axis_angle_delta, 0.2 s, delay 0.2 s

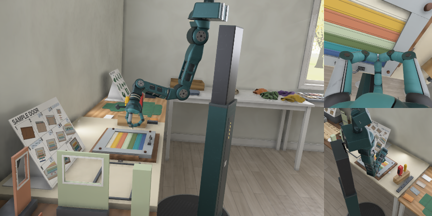R 313 293 881, 0 -1 -100, 20 -98 1, 5, tips 0 -11 135, 10 5 136, -9 5 135. Base. Camera -496 1590 1379, 43 -87 -24, -89 -45 7

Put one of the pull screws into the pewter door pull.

position: -10.9 5.3 -0.6; rotation: 0.05 0.04 1.00 9.2; gripper: 0.0; thumb: 0.0 0.1 -0.1; index: -0.3 -0.3 -0.3; middle: 0.3 -0.2 -0.2
base: 0.0 0.0 0.0
